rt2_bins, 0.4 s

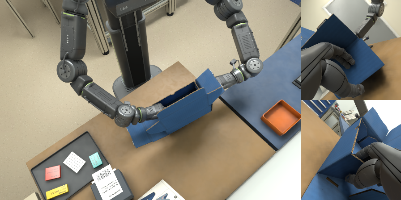R 522 -92 30, 13 41 -90, 6 90 43, 0, tips 8 35 103, 21 39 103, 6 46 106, -9 36 47, -18 35 42. L 540 123 87, -5 -64 -77, 5 77 -64, 43, tips 13 -12 104, 20 -68 105, 5 -67 105, -8 -34 55, -18 -33 50. Base. Camera 893 -281 938, -45 17 -88, 45 89 -6

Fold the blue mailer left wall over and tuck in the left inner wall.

0 129 117 127 144 108 126 254 128 128 128 128 127 127 128 128 128 128 128 128 128 128 128 128 128 128 128 128 128 104 128 128 128 129 129 128 128 128 128 128 128 128 128 128 128 128 128 128
